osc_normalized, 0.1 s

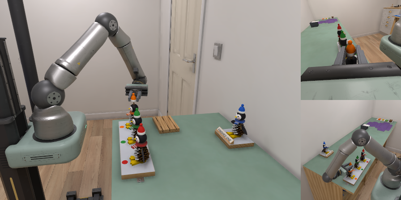R 374 95 162, -25 -96 -13, -97 26 0, 26. Base. Camera 303 -783 485, 16 92 -35, 99 -17 0

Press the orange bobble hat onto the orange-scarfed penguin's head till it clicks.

[0.000, 0.000, 0.000, 0.000, 0.000, 0.000, 1.00, 0.000, 0.000, 0.000]
